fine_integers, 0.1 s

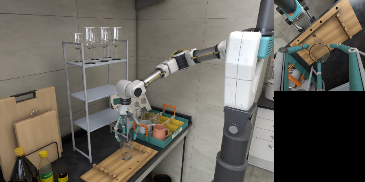R 539 82 149, 0 0 -100, 90 43 0, 85, tips 0 -49 199, 43 25 200, -42 24 199. Base. Camera -143 823 746, 60 -74 -31, -77 -63 1
53948,8180,14937,-16780,-26520,-10,8514,0,-4880,19929,4261,2504,19956,-4224,2421,19919,0,0,0

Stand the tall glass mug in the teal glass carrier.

53937,8150,14379,-16789,-26532,-41,8476,0,-4903,19930,4267,2480,19953,-4202,2398,19916,-11,5,1
